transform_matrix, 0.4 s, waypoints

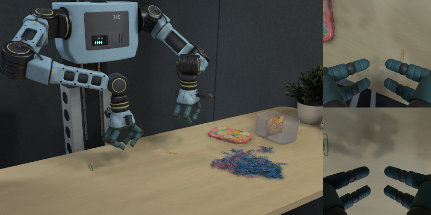R 442 -137 48, 13 2 -99, -6 100 1, 21, tips 19 -19 109, 19 19 109, -19 19 109, -19 -19 109. L 470 114 91, -1 0 -100, 40 -92 -1, 22, tips 19 20 109, 19 -19 109, -19 -19 109, -19 19 109. Camera 1370 -703 554, -75 58 -32, 61 79 1
right matrix: -0.990 -0.064 0.128 0.442 -0.063 0.998 0.016 -0.137 -0.129 0.008 -0.992 0.048; gripper: 0.021; thumb: 0.019 -0.019 0.109; index: 0.019 0.019 0.109; middle: -0.019 0.019 0.109; ring: -0.019 -0.019 0.109
left matrix: 0.916 0.400 -0.012 0.470 0.400 -0.916 0.003 0.114 -0.010 -0.008 -1.000 0.091; gripper: 0.022; thumb: 0.019 0.020 0.109; index: 0.019 -0.019 0.109; middle: -0.019 -0.019 0.109; ring: -0.019 0.019 0.109

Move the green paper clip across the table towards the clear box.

right matrix: -0.973 0.230 0.000 0.405 0.230 0.973 0.002 -0.252 0.000 0.002 -1.000 0.037; thumb: 0.019 -0.019 0.110
left matrix: 0.860 0.509 -0.003 0.480 0.509 -0.860 0.005 0.030 0.000 -0.006 -1.000 0.038
